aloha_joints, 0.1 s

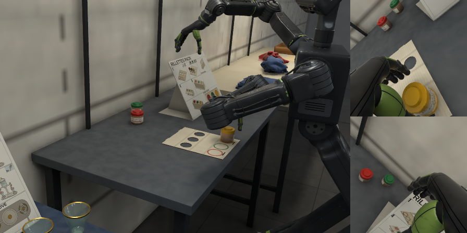R joints 131 36 -115 92 93 -67 55, 558 -166 1157, 0 0 -100, 100 0 0, 86, tips 15 -3 124, 21 97 126, 4 98 125, -12 98 122, -28 98 106. L joints 65 16 -90 133 29 -108 96, 324 -13 892, 1 0 -100, -99 14 -1, 84, tips 15 3 124, 21 -96 126, 4 -96 125, -12 -94 122, -28 -93 107. Torso joints 414. Base. Camera 122 1404 1427, 28 -90 -34, -95 -31 5
[1.129, 0.285, -1.573, 2.316, 0.502, -1.891, 1.676, 0.87, 0.015, 0.003, 0.124, 0.021, -0.096, 0.126, 0.004, -0.096, 0.125, -0.012, -0.094, 0.122, -0.028, -0.093, 0.107, 2.292, 0.626, -2.016, 1.613, 1.618, -1.167, 0.965, 0.89, 0.015, -0.003, 0.124, 0.021, 0.097, 0.126, 0.004, 0.098, 0.125, -0.012, 0.098, 0.122, -0.028, 0.098, 0.106, 0.414, 0.000, 0.000, 0.000]

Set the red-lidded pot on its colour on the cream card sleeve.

[1.275, 0.281, -1.545, 2.279, 0.660, -1.842, 1.694, 0.91, 0.015, 0.005, 0.124, 0.021, -0.097, 0.126, 0.004, -0.097, 0.125, -0.012, -0.098, 0.121, -0.027, -0.096, 0.106, 2.311, 0.630, -2.003, 1.577, 1.650, -1.196, 0.915, 0.89, 0.015, -0.004, 0.124, 0.021, 0.097, 0.126, 0.004, 0.098, 0.125, -0.012, 0.098, 0.122, -0.028, 0.098, 0.106, 0.413, 0.000, 0.000, 0.000]
